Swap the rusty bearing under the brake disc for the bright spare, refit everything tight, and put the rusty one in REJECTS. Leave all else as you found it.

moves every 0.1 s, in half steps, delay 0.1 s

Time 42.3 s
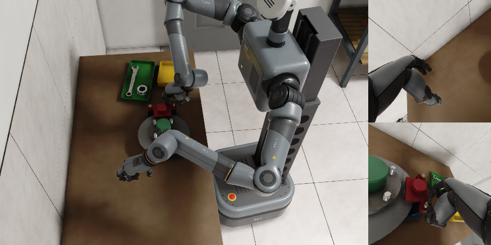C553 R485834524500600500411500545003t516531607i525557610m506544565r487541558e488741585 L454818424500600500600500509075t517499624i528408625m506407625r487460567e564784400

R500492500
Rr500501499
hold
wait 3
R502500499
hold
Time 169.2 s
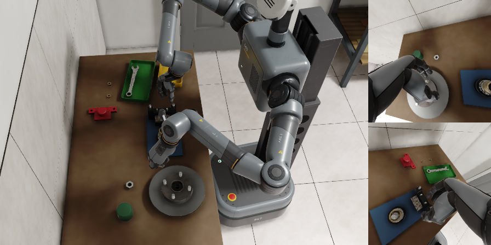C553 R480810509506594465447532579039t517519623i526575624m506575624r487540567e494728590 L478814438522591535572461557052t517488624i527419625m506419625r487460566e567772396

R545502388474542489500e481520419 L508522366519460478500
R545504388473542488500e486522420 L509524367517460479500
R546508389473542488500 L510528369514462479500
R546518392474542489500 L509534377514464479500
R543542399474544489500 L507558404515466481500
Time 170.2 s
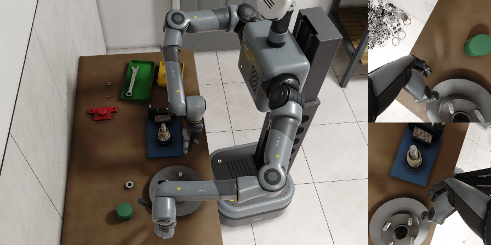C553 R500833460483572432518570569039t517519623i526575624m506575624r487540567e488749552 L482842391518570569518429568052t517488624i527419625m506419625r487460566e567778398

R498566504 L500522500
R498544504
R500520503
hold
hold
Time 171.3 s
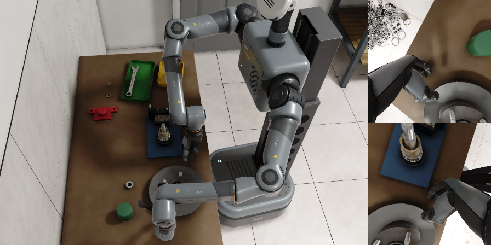C553 R500846460482571432518571569039t517519623i526575624m506575624r487540567e489757549 L482846391518571568518429568051t517487624i527419625m506419625r487460566e566780398

R499518496t500504500i500496500m500496500 L501520504t500489500i499512500m500512500
R499518496t500504500i500496500m500496500 L502520506t500491500i500505500m500506500
R500518493m500496500 L503518508t500497500i500504500m500504500
R496512485t500499500i500501500m500501500 L505510516i500501500m500501500
R495504476t501511498i500496499m500495499r500500499 L507504525t500494498i500505499m500504499r500500499
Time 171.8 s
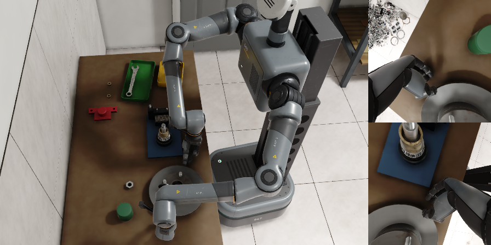C553 R499851458482571432518571569025t517526624i525567624m506568624r487540567e490760547 L482851393518571568518429569024t517473624i525432625m506434625r487460566e566782399

R493502468t502523493i499489497m500490497r500500497 L510504533t501484495i499510497m500507497r500500497
R490502464t504534486i499482495m500484494 L510504536t502479493i499512497m500510496
R491502469t503526489i499487496m500488495r500500497 L507502532t500504502i500497501m500497501r500500501
R492508473t499487504i501507502m500506503r500500502 L506508528t500511504m500494503
R492508473t499483505i501508503m500507504r500500503 L506512528t499515504i500495501m500495502
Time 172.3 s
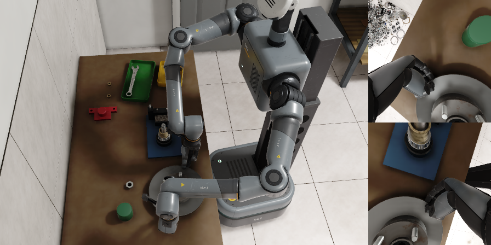C553 R498850452482571432518570569003t518540620i525560623m506560622r487540564e492763542 L484850399517572567518431570006t518461620i525438624m506438623r487460564e569782398

Rt498480505i501508502m500508504 Lt499510502m500499501r500500501
Rt499486502m500505502
Rt500499500i500499500m500503501 Li500501500
Rt500510499i500495499m500498500 L501500502t499497500i500503500m500500501
R499502498i499493499m500494499 L501502502t500493500i500505500m500504500
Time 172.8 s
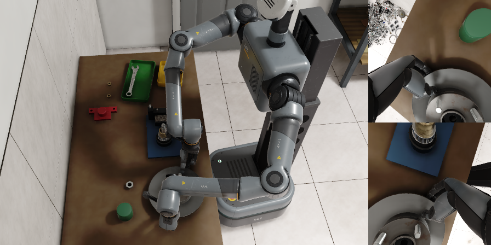C553 R497851449482571432518570569029t516521625i525568625m506566625r487540567e493764540 L484851402518571568518430569023t517474624i525433625m506436624r487460566e570782398

Rt500508499i499493499 L502502503t500493500i500501500m500505500
Rt501501500i500498500m500494500 Lt500497499m500505500
R499500498t501509498i500497499m500497499 Lt501489497i500506498m500504498
Rt503525491i499489496m500490495r500500498 Lt502473490i499515495m500511494r500500498
Rt505539481i498481492m500483490r500500497 Lt505460481i498523492m500518490r500500497
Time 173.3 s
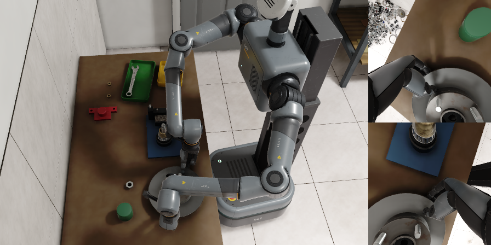C553 R497852449482571432518571568016t516530624i525563625m506561625r487540567e493764540 L485851403518571568518429568018t517471624i525434625m506440625r487460566e571782398

Rt506541478i498479491m500480489 L500500500500500500500t506456477i498523491m500520488
R501500502i498478491m500480489r500500497 Li498522492r500500497
Rr500500497 Lr500500497
Rt507538480 L500500500t507459478
Rm500479488r500500497 Lr500500497
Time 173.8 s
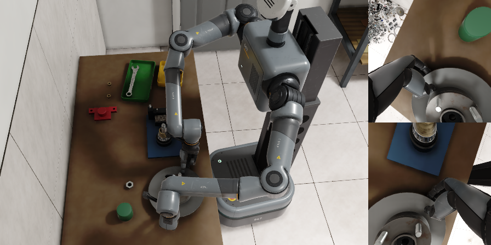C553 R496851448482570431518572567010t516535622i525562624m506561624r487541562e493764540 L484851403518569570517428567012t516467623i525437623m506441624r487460562e570782398

hold
R501498502
R501490502r500501497 L500490500m500520488r500499498
R501478502 L500478500
R503460500502502499500 L497460500495504504500
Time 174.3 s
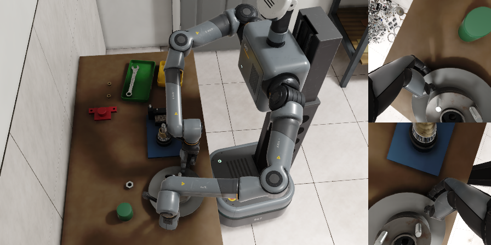C553 R497851448482570431518572568010t516535622i525563624m506561625r487541559e493764540 L484851403518569570517428567011t516466623i525437624m506440625r487460559e570782398

R506442501502504499500t507533482i498475490m500477487r500501499 L496440501495506504500t507464481i498523491m500522486r500499498
R512420503503506500500t507533481i498476490m500477487 L494416505492508503500t507464480i498524491m500522487
R516398511503510500500 L492396506492510503500
R512394516503512500500e498442507 L489392511494512505500
R510402523503512500500e499442511 L486400521495512504500
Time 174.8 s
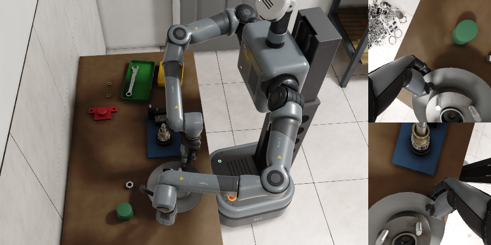C553 R497837448479570432522572566007t515541621i525566625m506564626r486542557e492756542 L483838403522568569520427565009t515462621i525434624m506438626r487458556e570777397

R508414537504512499500e495450524 L482410536494514502500
R505422552504514499500e494452535 L477418553492514503500
R502436569504514499500e490458550 L473430571492514503500
R500448583503514498500e491464560 L472444585494514505500
R498466590503512498500e491472567 L472462592494514505500
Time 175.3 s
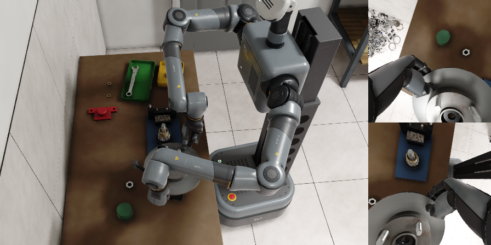C553 R497817457470570435529572563007t515541621i525566625m506564626r486542557e490743551 L478818415530568566528427562009t515462621i525434624m506438626r487458556e563773397

R496478591504512499500e494478568 L472474592495514504500
R495486589504512499500e498482567 L472482592495512504500
R495490589504510499500e500488573 L472486592494510505500
R496490591504510499500e504490575 L473486593494510505500
R496490591503510498500e510488573 L472486595494512505500
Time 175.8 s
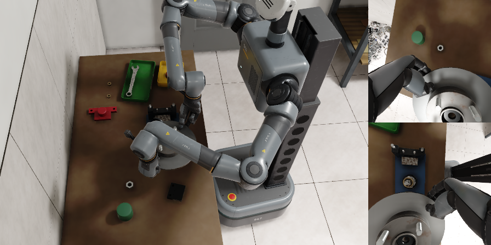C553 R494814479463570438536572559007t515541621i525566625m506564626r486542557e488737572 L470815439538568563535427558009t515461621i525434624m506438626r487458556e550775403

R496490591503510498500e516490573 L472488595494512505500
R497494588504510499500e519492571 L474490591495510506500
R498504580506510498500e517500562 L476500584495510506500
R501514567505510496500e516504548 L477512573495510506500
R506526544503510498500e508506527 L484524548495508506500
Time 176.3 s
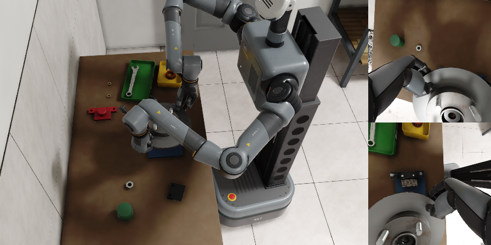C553 R491815500457569442541572556007t515541621i525566625m506564626r486542557e492736593 L464815462543568559540427555009t515461621i525435624m506438626r487458556e537778414

R509534521504506499500e497510500 L493532520494506505500
R511536504 L498534501
R511536501 L499534496
R510528503 L502526496
R510518507 L503516500
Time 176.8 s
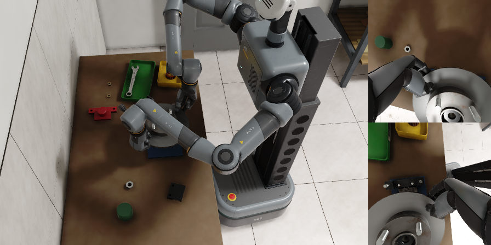C553 R490827506454569444544572553007t515542620i525566625m506564626r486542557e491740594 L461827471547568556543427553009t515461621i525434624m506438626r487458556e533782419

R510504507503500498500 L500502500495502506500
hold
R510490503
L502486496495500506500
hold
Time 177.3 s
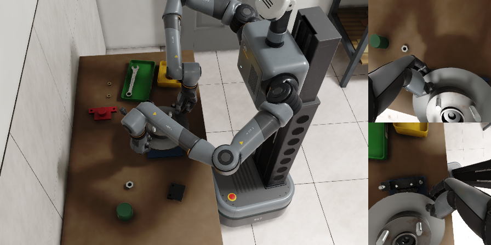C553 R490830507454569444545572553007t515542620i525566625m506564626r486542557e490742594 L461831471547568556543427553009t515461621i525434624m506438626r487458556e534784420

hold
hold
R512490506502500496500 L503488500492500503500
R513490507502500493500 L506488501491500502500
R513492507502500493500 L506492501
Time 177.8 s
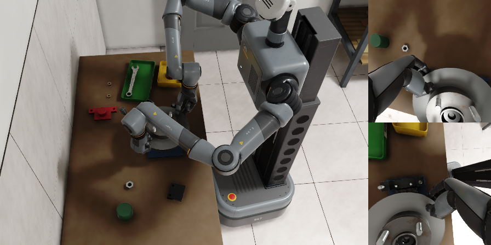C553 R490831507454569444545572553007t515542620i525566625m506564626r486542557e490742594 L461831471547568556543427553009t515461621i525434624m506438626r487458556e534784420

R512498506 L502496499
R511502504 L500498497
R510500503 L499498496
R510500503 L500498497
R511502504 L500498497
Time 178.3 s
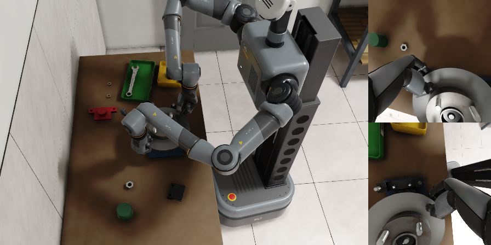C553 R491833507456570444547572552007t515542620i525566625m506564626r486542557e490744595 L461834471548568555542427554009t515461621i525434624m506438626r487458556e534785420

R509500506 L502498499
R509502506 L502500499
R511502504 L500500497
R510502503 L500498497
R510502503 L500498497e499496498
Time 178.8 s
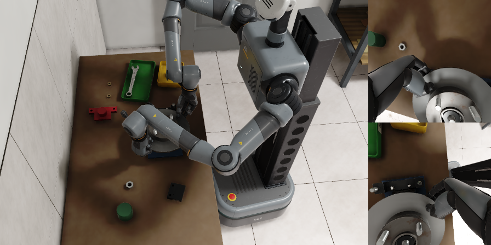C553 R491836507456570444547572552007t515542620i525566625m506564626r486542557e490745594 L461836471548568555542427554009t515461621i525434624m506438626r487458556e534786421

R511502504 L502500499e499496498
R509500506 L500498497e500500500
R509500506 L500498497e502500499
R510502503 L500498497e499498498
R511502504 L500500497e499498498
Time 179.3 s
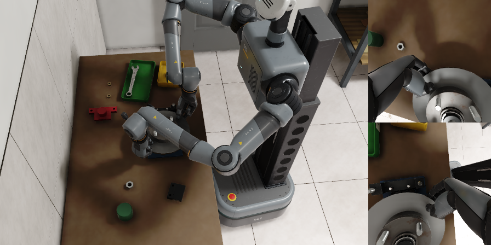C553 R491839507456570444547572552007t515542620i525566625m506564626r486542557e489747593 L462839471548568555542427554009t515461621i525434624m506438626r487458556e534787421

R508500504 L500498497e500500500
R509502506 L500498497e500498500
R511502504 L500498497e500500500
R511502504 L502500499
R511500504 L500498497
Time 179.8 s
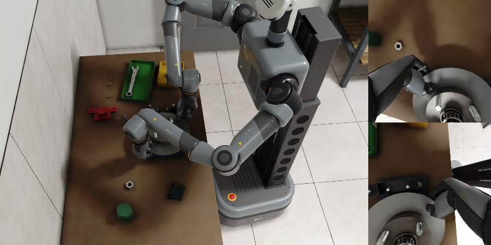C553 R491842507456570444547572552007t515542620i525566625m506564626r486542557e489749592 L462842471548568555542427554009t515461621i525434624m506438626r487458556e534788421

R510500503 L500498497
R510502503 L500498497
R509504506 L500502497
L500504497
R506504505505498496500
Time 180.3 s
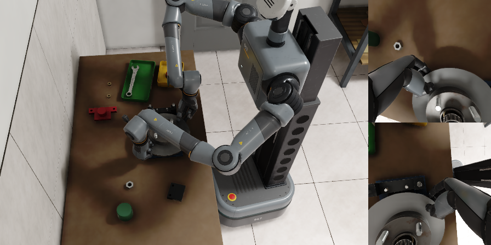C553 R491843507455569443546572551007t515541621i525566625m506564626r486542557e488750592 L461843471547569555542427554009t515462621i525435624m506438626r487458556e534788422

R502490503500500500500 L499490498500500500500
R505490504503500498500 L500490497497500502500
hold
L502490499
hold
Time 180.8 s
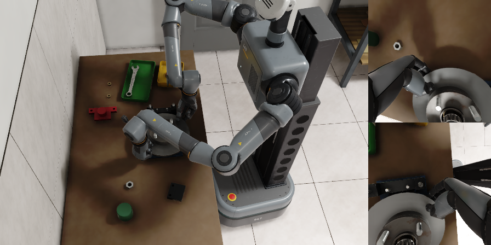C553 R491843507455569443546572551007t515542620i525566625m506564626r486542557e489750592 L461843471548568556541426553008t515461621i525435624m506438626r487458556e534789422

hold
R511490504510498497500t506527485i498477492m500478488 L500490497491502512500t506469484i498521493m500520489r500499500
R511500504514496499500t503513494i499490497m500489495 L500498497491502514500t503485494i499510498m500510496
R512502506t499500500i500499500m500501500 L501498494491502512500t500500499i500501500m500501500r500501500
R513500510508498497500t500499500i500500499 L497500490t500501500i500500499m500499500r500501500
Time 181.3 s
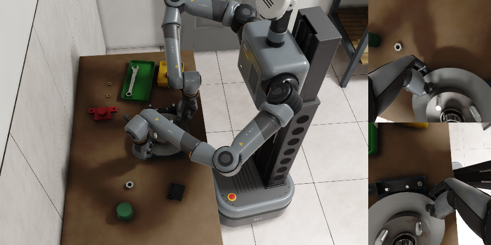C553 R491843507455571445545571554008t516541621i525567625m506564626r486542557e488749590 L461843471546571554545429554011t515462621i525433625m506438626r486457556e535789421

R519502518i500501500m500502500 L487502480i500500499m500498499
R524506525t500500499i500501499m500502499 L479504473t500501500i500499500m500498499
R526508528t500498499i500504500m500503499 L476506468t500502499i500497500m500497499
R525508529t501487501i501508500m500507499r500499504 L472508466t501512501i501491501m500491499r500501504
R521508527t502483502r500499505 L475508471t502516501i501492500r500501507
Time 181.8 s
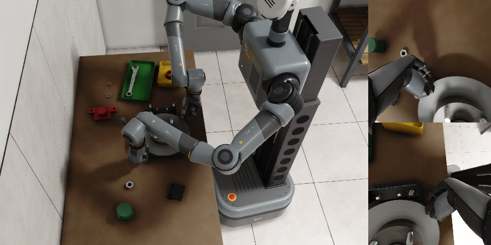C553 R497844513457572447546569556017t515535621i526570625m506568626r486542557e489749592 L456844465544573552547432556019t515467622i526430624m506434626r487458556e534787422

R515506519t502484502i500503500m500504499r500500506 L484506479t503515501i500496500m500494499r500501508
R509502508t501492501i500499499r500499506 L493502490t501506501i500501500
R504500502t500499501i500498500r500499505 Lt500500501i500503500r500500504
Lm500501500
Lt500498500
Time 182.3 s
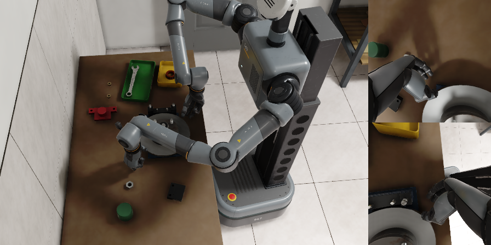C553 R499845516457573447546569557037t516520623i526574625m506573625r487540566e490749595 L453845461544573552547432556038t517481624i526426625m506426625r487460566e532787423

R500496500t500497500i500502500m500503500r500500501 L500496500t500502500i500497500m500497500
R500476500t500492500i501507500m500508500 L500476500t500508500i501491500m500491500
R500452500m500507500 L501454502t500514500i501486500m500486500
R500434500e514458515 L504440502497498502500t500517500i502483500m500483500
R500428500 L509436498494496505500t500514500i501487500m500487500
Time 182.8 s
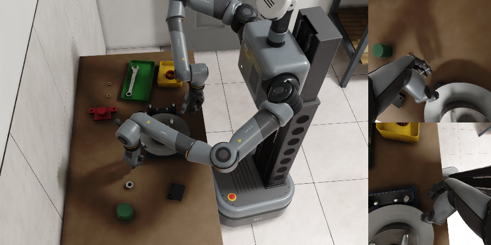C553 R499838516457573447546568557049t516514624i527580625m506580625r487540567e491746597 L453838461544574552547432557057t517489624i527416625m506416625r487460566e532785422

R500424497i500501500 L531444478481488512500
R499426498501500502500 L557458456469482516500
R493432498507488502500 L581480438466480518500e578484428
R480444500512476503500 L592496427466480518500e589480429
R442462504518462504500 L594512423465478517500
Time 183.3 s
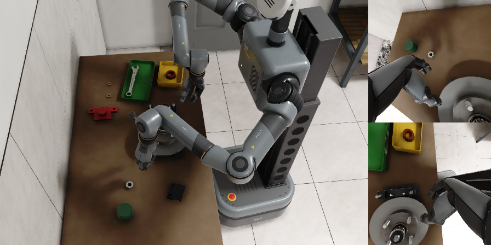C553 R498819516460574447542567562052t516513624i527581625m506581625r487540567e495736601 L467828451526589538545454577078t517501624i528406625m506406625r487460566e544780409

R402476507524452505500 L593524424463478518500
R377490511526446505500 L591536428465480517500
R372500510528444507500e490500480 L585542433467480516500
R369506510528444507500e486500468 L567550446469480516500
R370506508526444508500 L546550465473484513500
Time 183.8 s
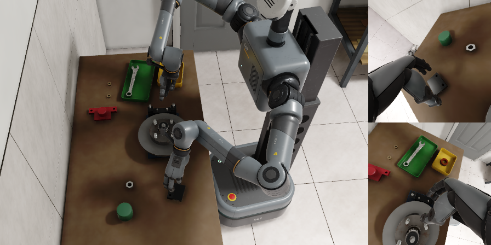C553 R471815518481585451503550586052t516513624i527581625m506581625r487540567e495734600 L490836430504599509533490594078t517501624i528406625m506406625r487460566e568776397

R369508510526444508500 L524544482482490509500
R370514511527444509500 L508534494489494506500
R379524510529442508500 L500518500
R389532507529440508500
R388540505527440509500
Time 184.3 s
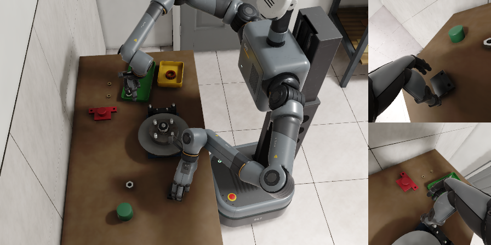C553 R438819522498595469454527585052t516513624i527581625m506581625r487540567e490737590 L494845426497600497526503596078t517501624i528406625m506406625r487460566e572781397

R385548505524446509500
R385556508526448508500
R392558507524450509500 L500500500
R420554504522454509500
R453548501518462507500
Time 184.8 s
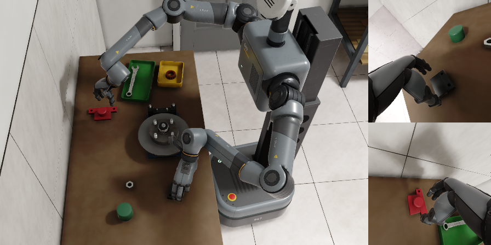C553 R408832524503600493418506556052t516513624i527581625m506581625r487540567e486749576 L494845426498600497526503596078t517501624i528406625m506406625r487460566e572781397

R480538500512474506500
R494530499506484505500
R499516498
hold
hold
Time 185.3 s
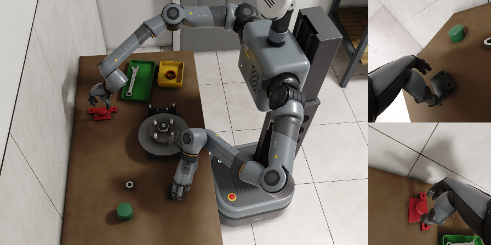C553 R404839524500600501409500541052t516513624i527581625m506581625r487540567e485756571 L494845426498600497526503596078t517501624i528406625m506406625r487460566e572781397

hold
R497516502 L498512497502496499500
R492534503 L494526495502494496500
R492542503 L494532495502494496500
R494536502500498500500 L495530496502496499500
